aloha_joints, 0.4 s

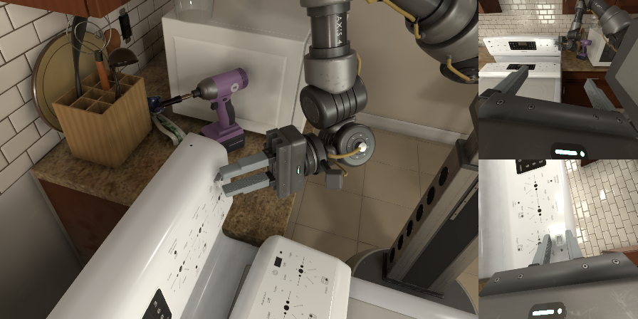R joints -34 132 -24 138 12 -98 -117, 429 -607 229, 64 -76 -9, 0 -12 99, 28. L joints 63 44 -26 139 -52 13 -89, 379 68 362, 3 -98 -18, -97 1 -23, 110. Torso joints 778. Camera 771 -491 621, -69 -21 -69, -32 95 3
[1.094, 0.760, -0.457, 2.430, -0.916, 0.229, -1.557, 1.00, -0.600, 2.304, -0.427, 2.412, 0.215, -1.706, -2.036, 0.26, 0.778]

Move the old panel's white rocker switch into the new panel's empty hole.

[1.094, 0.759, -0.458, 2.431, -0.917, 0.228, -1.557, 1.00, -0.591, 2.304, -0.442, 2.398, 0.203, -1.685, -2.020, 0.26, 0.778]
